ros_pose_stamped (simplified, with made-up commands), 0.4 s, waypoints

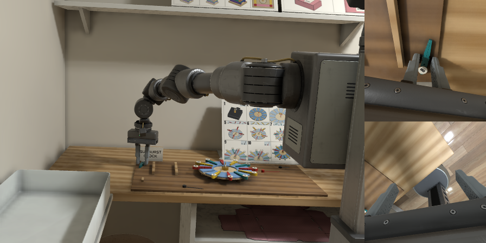R 403 -284 258, 0 0 -100, -50 -87 0, 110. L 611 570 27, 0 0 -100, 22 98 0, 22. Camera -963 526 488, 98 -6 -19, -6 -100 5
right_pose: {position: {x: 0.4027, y: -0.2836, z: 0.2580}, orientation: {x: -0.966, y: 0.258, z: 0.001, w: 0.000}}
right_gripper: {position: 0.1100}
left_pose: {position: {x: 0.6112, y: 0.5702, z: 0.0272}, orientation: {x: 0.110, y: 0.994, z: 0.000, w: 0.001}}
left_gripper: {position: 0.0225}

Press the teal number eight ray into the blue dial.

right_pose: {position: {x: 0.4028, y: -0.2836, z: 0.2579}, orientation: {x: -0.966, y: 0.258, z: 0.002, w: 0.000}}
left_pose: {position: {x: 0.6114, y: 0.5702, z: 0.0270}, orientation: {x: 0.110, y: 0.994, z: 0.000, w: 0.001}}
left_gripper: {position: 0.0075}
